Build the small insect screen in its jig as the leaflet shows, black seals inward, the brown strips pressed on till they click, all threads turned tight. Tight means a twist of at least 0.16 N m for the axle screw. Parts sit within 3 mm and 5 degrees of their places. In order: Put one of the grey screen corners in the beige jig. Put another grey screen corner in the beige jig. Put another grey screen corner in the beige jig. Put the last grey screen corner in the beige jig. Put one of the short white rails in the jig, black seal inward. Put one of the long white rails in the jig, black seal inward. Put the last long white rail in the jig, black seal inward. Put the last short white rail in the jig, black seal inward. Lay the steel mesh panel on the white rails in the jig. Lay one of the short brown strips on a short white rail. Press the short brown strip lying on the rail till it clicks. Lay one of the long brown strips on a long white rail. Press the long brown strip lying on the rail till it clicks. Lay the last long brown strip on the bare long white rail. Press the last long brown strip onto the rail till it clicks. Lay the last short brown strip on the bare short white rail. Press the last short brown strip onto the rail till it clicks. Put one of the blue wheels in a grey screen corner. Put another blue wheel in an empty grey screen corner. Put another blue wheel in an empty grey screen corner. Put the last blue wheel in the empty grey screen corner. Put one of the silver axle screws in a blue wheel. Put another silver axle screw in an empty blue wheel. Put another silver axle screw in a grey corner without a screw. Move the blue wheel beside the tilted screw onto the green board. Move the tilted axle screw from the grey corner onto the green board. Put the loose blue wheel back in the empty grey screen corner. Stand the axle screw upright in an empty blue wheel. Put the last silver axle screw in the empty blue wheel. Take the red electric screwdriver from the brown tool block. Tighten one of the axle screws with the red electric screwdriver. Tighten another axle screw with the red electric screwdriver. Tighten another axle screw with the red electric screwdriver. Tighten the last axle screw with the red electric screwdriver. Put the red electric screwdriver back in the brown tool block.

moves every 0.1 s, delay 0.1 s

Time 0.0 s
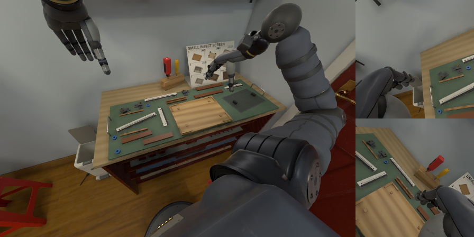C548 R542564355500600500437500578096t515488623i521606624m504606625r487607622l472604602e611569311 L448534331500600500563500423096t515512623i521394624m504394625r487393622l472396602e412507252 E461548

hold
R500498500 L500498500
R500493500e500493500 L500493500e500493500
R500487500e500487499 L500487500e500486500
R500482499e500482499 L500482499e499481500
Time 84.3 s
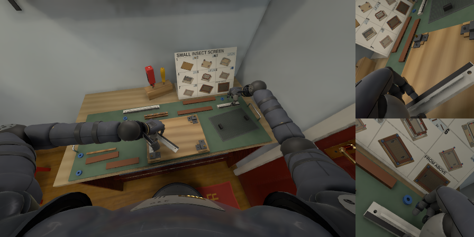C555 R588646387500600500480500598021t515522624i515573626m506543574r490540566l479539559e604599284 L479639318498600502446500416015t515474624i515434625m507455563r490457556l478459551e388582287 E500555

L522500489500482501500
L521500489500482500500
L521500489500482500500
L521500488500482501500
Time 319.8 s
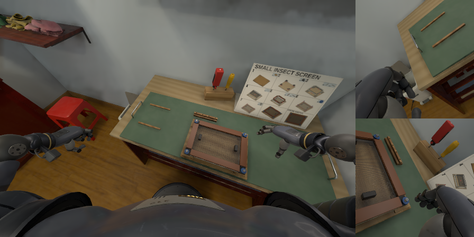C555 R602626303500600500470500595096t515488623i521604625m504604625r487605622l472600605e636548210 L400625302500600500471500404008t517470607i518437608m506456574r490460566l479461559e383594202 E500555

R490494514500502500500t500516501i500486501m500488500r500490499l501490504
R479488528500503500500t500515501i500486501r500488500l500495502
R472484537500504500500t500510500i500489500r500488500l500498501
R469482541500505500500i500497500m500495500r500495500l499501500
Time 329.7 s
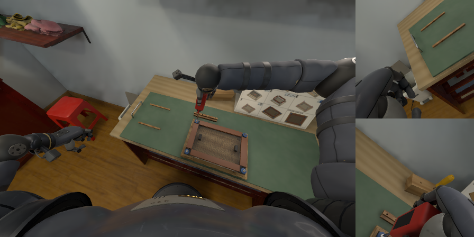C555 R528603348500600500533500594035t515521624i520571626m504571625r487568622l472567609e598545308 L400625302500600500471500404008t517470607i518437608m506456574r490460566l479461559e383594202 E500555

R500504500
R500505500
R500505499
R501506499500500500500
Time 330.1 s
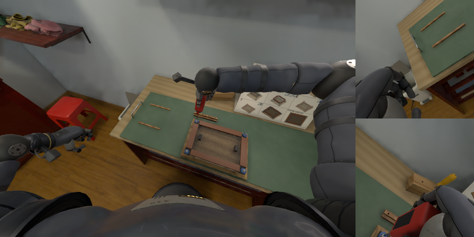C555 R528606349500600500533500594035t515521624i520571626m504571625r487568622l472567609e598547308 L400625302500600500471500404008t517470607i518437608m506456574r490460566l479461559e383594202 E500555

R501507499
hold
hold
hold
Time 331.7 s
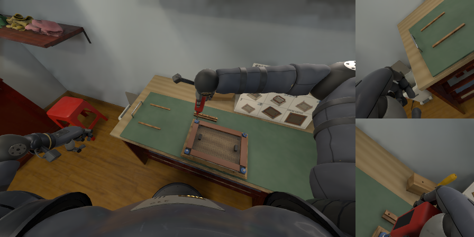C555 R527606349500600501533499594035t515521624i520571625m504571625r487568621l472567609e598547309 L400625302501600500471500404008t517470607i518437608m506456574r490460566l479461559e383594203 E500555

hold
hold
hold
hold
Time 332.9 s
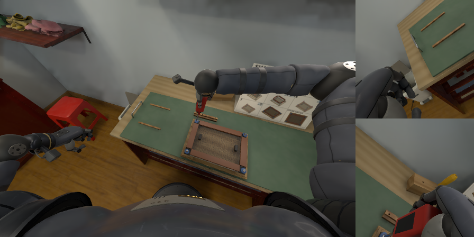C555 R527607349500600501533499594035t506520623i521568625m505572625r488572622l472567609e598548308 L400625302501600500471500404008t517470607i518437608m506456574r490460566l479461559e383594203 E500555

R502506499t516542485m499484495
Rt523541485i498484495
R503506499t527541485m498482494
R503507499t528542484
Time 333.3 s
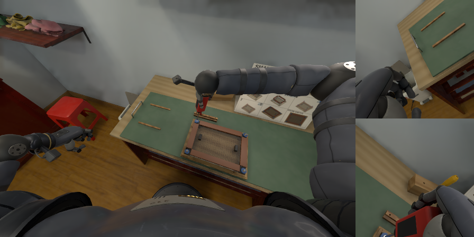C555 R527607349500600501531499595033t498521622i523566624m506574625r487570622l472567609e598548308 L400625302501600500471500404008t517470607i518437608m506456574r490460566l479461559e383594203 E500555

Rt529542484r500492498
Rt530543483
hold
hold
R503502499499496500500
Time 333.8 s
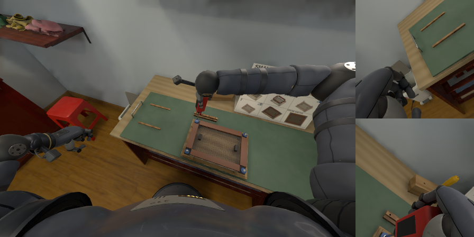C555 R527607349500600501530499595034t501521622i522566625m507574625r487568622l472567609e599548308 L400625302501600500471500404008t517470607i518437608m506456574r490460566l479461559e383594203 E500555

R503498498499489500500
R502497499499486500500e512495492
R502497499499485500500i498481493m497482494
R501496499500485500500
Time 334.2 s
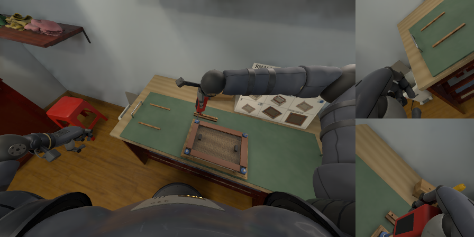C555 R527606348500600500513500599035t507521623i522569625m506574625r487566621l472567609e603546305 L400625302501600500471500404008t517470607i518437608m506456574r490460566l479461559e383594202 E500555

R500496499501485500500
R500495499500485500500t518543482i497477492m499483495
R500495499500485500500
R500495500501484500500e509496492
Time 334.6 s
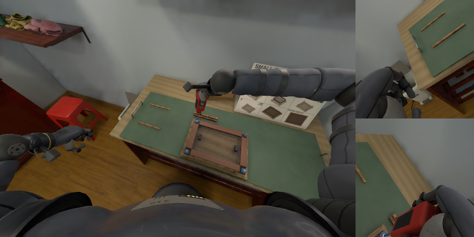C555 R528606347500600499483501599035t518521624i521572626m503572625r487562620l472567609e610547299 L400625302500600500471500404008t517470607i518437608m506456574r490460566l479461559e382594202 E500555

R500495499501484500500t512541483i500474492m500485495r500502501e508494492
R500495499500484500500
R500496498500484500500t505539483i500472491r500506502
R500496499500483500500
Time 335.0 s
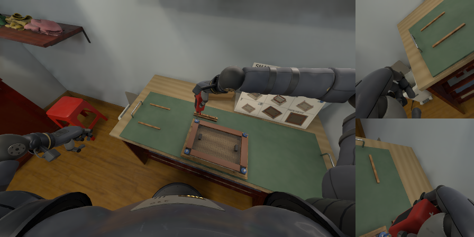C555 R528605347500600500458500591033t527523624i521573626m502570625r487562621l472567609e614545296 L400625302500600500471500404008t517470607i518437608m506456574r490460566l479461559e382594202 E500555

R500498499500483500500t498538484i499473491m501490496r501498499
R501499498499483500500t495538485r501494498
R501500498499484500500t492537486
R500499500500490500500t491537485r500498500
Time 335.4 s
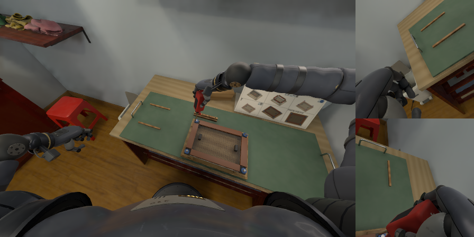C555 R528605347500600500435500576032t529523624i519573626m502568625r488562620l472567609e616545294 L400625302500600500471500404008t517470607i518437608m506456574r490460566l479461559e383594203 E500555

R500499500t491538485i501472491m502491496r500500501
hold
Rt492538485m502489496r501500500
hold
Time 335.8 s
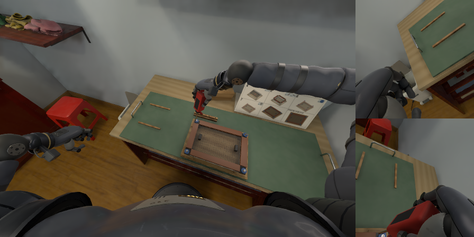C555 R528605347500600500431500572034t523522624i521573626m503571625r487564622l472567609e616545294 L400625302500600500471500404008t517470607i518437608m506456574r490460566l479461559e383594202 E500555

Rt494539484i499473491r500497498
R503494499500501500500r500493497e503494497
R508484497500503500500e506491493
R519481493500507500500i498475492m501486495e514492484
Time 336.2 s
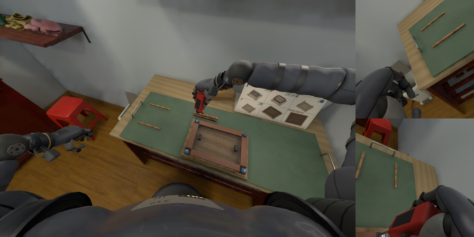C555 R529603347500600500432500573035t517521624i522572626m503572625r487566622l472567609e617544292 L400625302501600500471500404008t517470607i518437608m506456574r490460566l479461559e383594202 E500555

R535487487500510500500e524498471
R547493484500511499500e528501462
R551497482500512499500e529503456
R551498482500512499500t498540484r502493498e526506454
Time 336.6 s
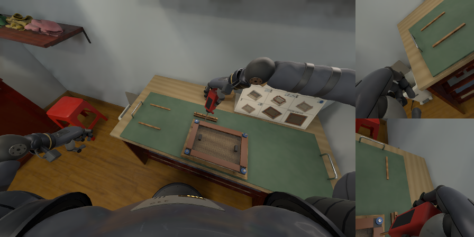C555 R543599342501600500442500581035t517521624i521572626m503572625r487566621l472567609e626543282 L400625302501600500471500404008t517470607i518437608m506456574r490460566l479461559e383594202 E500555

R550498483500512499500e523506452
R550499483500513499500
R550498482500513499500
R550498482499512499500
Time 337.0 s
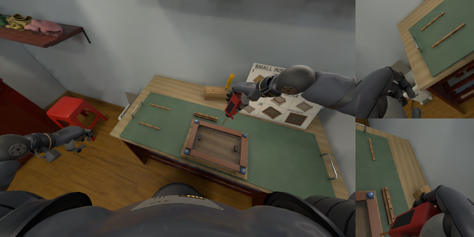C555 R565599335502600500459500591035t516521624i521571626m503572625r488566622l472567609e636547260 L400625302501600500471500404008t517470607i518437608m506456574r490460566l479461559e383594202 E500555

R550498483499512499500
R545498485500511499500
R538499487500509499500
R525499491500506499500
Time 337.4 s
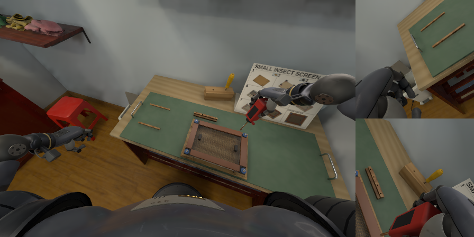C555 R589598327502600500478501597035t516521624i521571626m503572625r488567622l472567609e640552236 L400625302500600500471500404008t517470607i518437608m506456574r490460566l479461559e382594202 E500555

R511498496500503500500
hold
R499499501t498540484i499477492r501492497
hold
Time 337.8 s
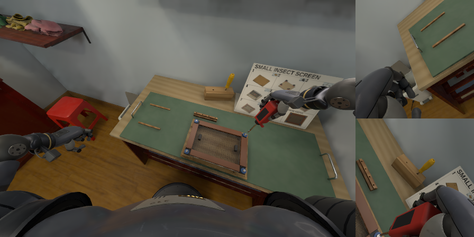C555 R594598325502600500482501598035t516521624i521571626m503572625r488567622l472567609e640552233 L400625302500600500471500404008t517470607i518437608m506456574r490460566l479461559e383594202 E500555

hold
R502503501
R503507502
R502508501
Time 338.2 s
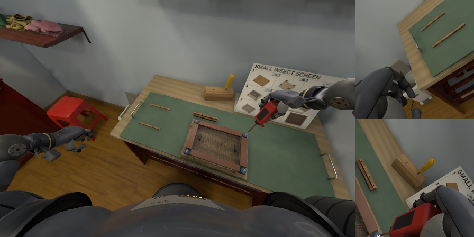C555 R594599326502600500482501598035t514520624i521570625m504572625r487567621l472567609e640552233 L400625302500600500471500404008t517470607i518437608m506456574r490460566l479461559e383594202 E500555

R500506500
R500505500
R500506499
R499506499
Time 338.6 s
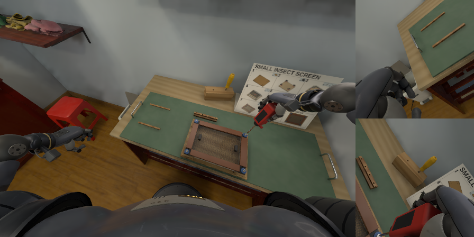C555 R595603326502600500482501598035t514520624i521570625m504572625r487567621l472567609e640552233 L400625302500600500471500404008t517470607i518437608m506456574r490460566l479461559e383594202 E500555

R499506500t502541484i499478493
R500505500
R500505500
R500505499
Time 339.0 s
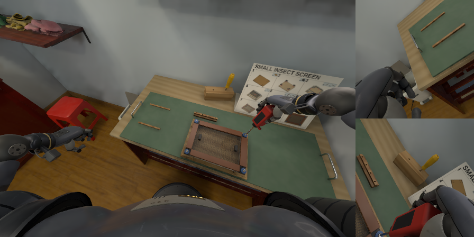C555 R595605326502600500482501598035t514520624i522570625m504572625r487567621l472567609e640552233 L400625302500600500471500404008t517470607i518437608m506456574r490460566l479461559e383594202 E500555

R500507499
hold
R501507500
hold
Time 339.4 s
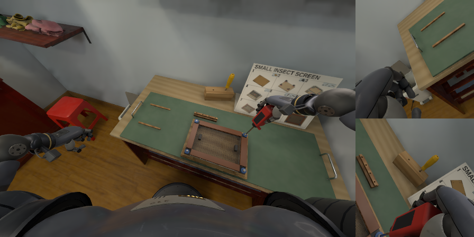C555 R595606326503600501482500598035t514520624i522570625m504571625r487567621l472567609e640552234 L400625302501600500471500404008t517470607i518437608m506456574r490460566l479461559e383594203 E500555

hold
hold
hold
hold
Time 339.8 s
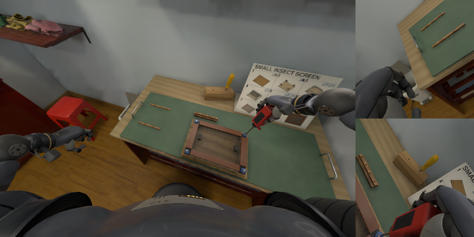C555 R595606326503600500482500598035t514520624i522570625m504571625r487567621l472567609e640552234 L400625302501600500471500404008t517470607i518437608m506456574r490460566l479461559e383594203 E500555

R501507499t503541485
R500507499499500500500
hold
hold
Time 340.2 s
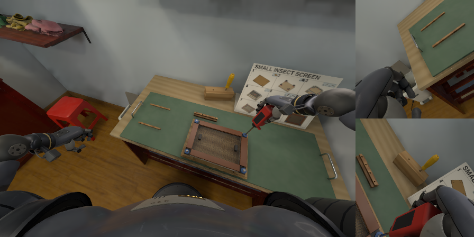C555 R595606326503600500481500598035t514520624i522570625m504571625r487567621l472567609e640552234 L400625302501600500471500404008t517470607i518437608m506456574r490460566l479461559e383594203 E500555

hold
R501507499
hold
R501507499
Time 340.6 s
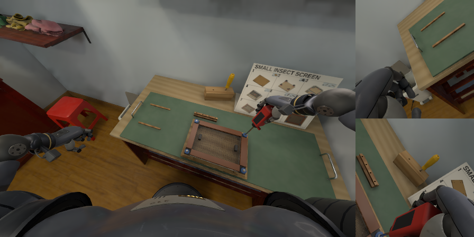C555 R594606326503600500481500598035t514520624i522570625m504571625r487566621l472567609e640552234 L400625302501600500471500404008t517470607i518437608m506456574r490460566l479461559e383594203 E500555

hold
Rt504541484i498478493m501487496
hold
hold
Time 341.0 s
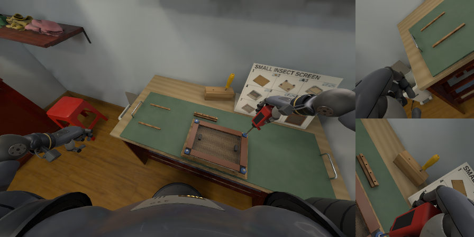C555 R595606326503600500481500598035t515520624i521570625m504571625r487566621l472567609e640552234 L400625302501600500471500404008t517470607i518437608m506456574r490460566l479461559e383594203 E500555

hold
R501507499
hold
hold
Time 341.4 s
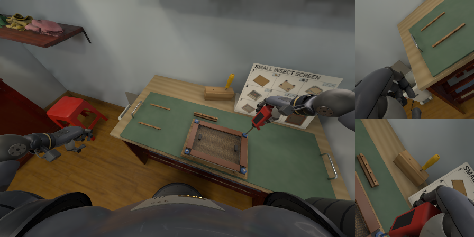C555 R595607326503600500481500598035t516520624i521570625m504571625r487566621l472567609e640552234 L400625302501600500471500404008t517470607i518437608m506456574r490460566l479461559e383594203 E500555

hold
hold
hold
hold
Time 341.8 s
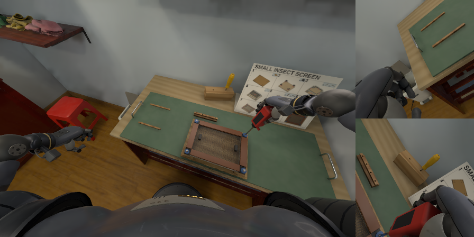C555 R595607326503600500481500598035t515520624i521570625m504571625r487566621l472567609e640552234 L400625302501600500471500404008t517470607i518437608m506456574r490460566l479461559e383594203 E500555

R501506499
hold
R502506500t510542485i499481494r501492497
Rt518542485i498484495m499485495
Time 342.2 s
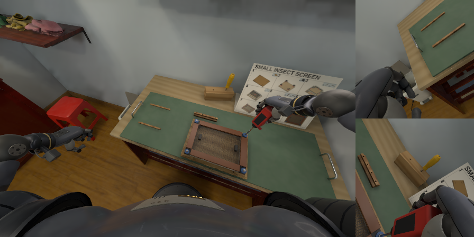C555 R594607326503600501480500598034t501520622i521566624m506573625r487567621l472567609e640552234 L400625302501600500471500404008t517470607i518437608m506456574r490460566l479461559e383594203 E500555

Rt524543485i498486496m498484495
Rt525543485
R503505499498502499500t526544484
R502501499499496499500t527544484
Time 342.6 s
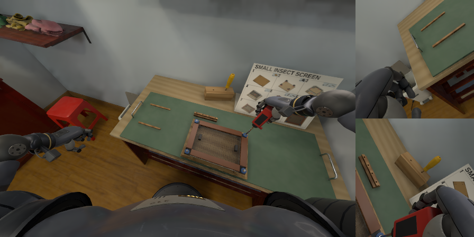C555 R594607326503600501479500598035t501519623i521566625m505573625r487567621l472567609e640552234 L400625302501600500471500404008t517470607i518437608m506456574r490460566l479461559e383594203 E500555

R502498499499489500500
R502497500499487500500
R501497500500486500500t523544482i498483494
R500496500500485499500
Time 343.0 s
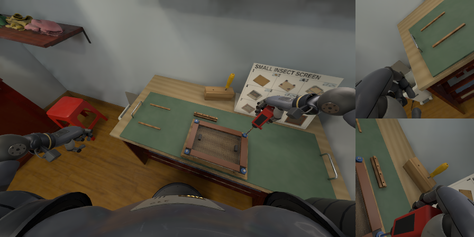C555 R594607326502600500460501592036t509519624i521568625m505573625r487565620l472567609e640552233 L400625302500600500471500404008t517470607i518437608m506456574r490460566l479461559e382594202 E500555

R500496500500486499500
R499496500500486500500t516543483i499479493m500485495
R499496500500485500500
R500496500501485499500t511541484i499476493
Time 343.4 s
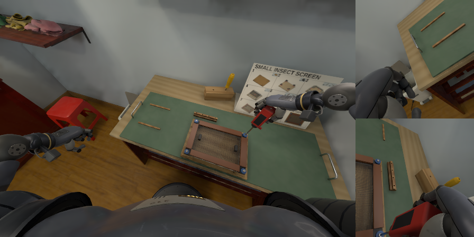C555 R594606326502600500438501578035t519521624i520571626m504572625r488562619l472567609e640552235 L400625302500600500471500404008t517470607i518437608m506456574r490460566l479461559e382594202 E500555

R500496500501485499500
R499496499500485500500t504539484i499474491
R499496499500484500500t501538485i500473491
R499497499500484500500
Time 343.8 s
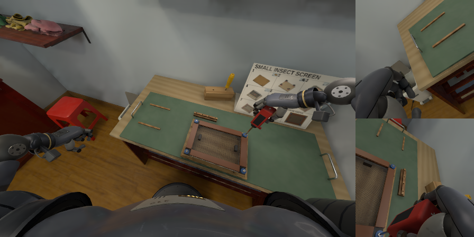C555 R594606326502600501422501563034t526523624i519573626m503571625r488559618l472567609e640551238 L400625302500600500471500404008t517470607i518437608m506456574r490460566l479461559e382594202 E500555

R499498499500484500500t496537485i501472491r500500501
R499499499500484500500
R500499500500485500500t494537486r500501501
R500499500500491500500t493537486r500504501
